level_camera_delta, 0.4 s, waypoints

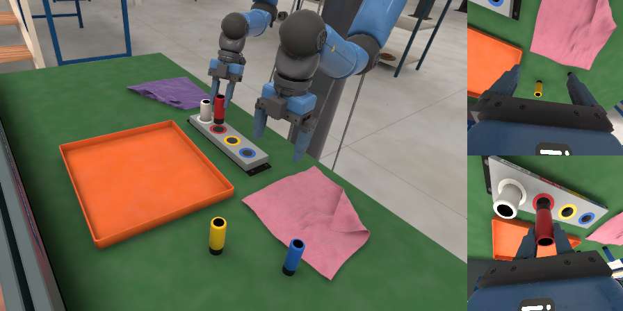R 1 439 861, -12 94 -32, 94 0 -34, 35. L 129 355 533, 0 100 0, 73 0 -68, 94. Base. Camera 569, 6 60 80, 99 -10 0

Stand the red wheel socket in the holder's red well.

R501537500500500500466 L500500500 B500500500
